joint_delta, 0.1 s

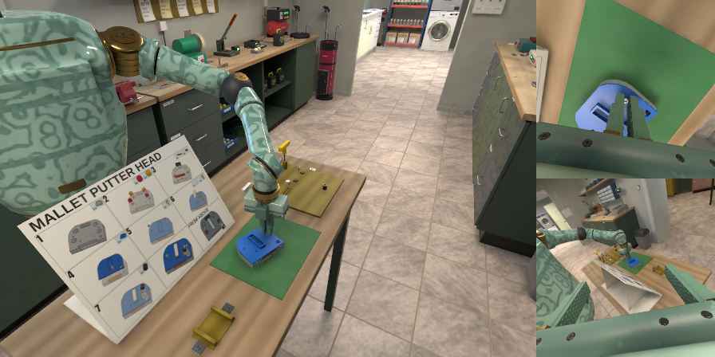R joints 4 59 27 120 -77 92 -64, 347 -283 432, 23 94 -26, 95 -28 -14, 110. L joints 61 53 -83 79 -129 80 126, 463 377 35, 0 0 -100, 86 50 0, 7. Torso joints 446. Base. Camera 939 -11 622, -64 53 -56, 65 76 -1

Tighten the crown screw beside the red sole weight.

R500500501500500500500500 L499500500501499500504499
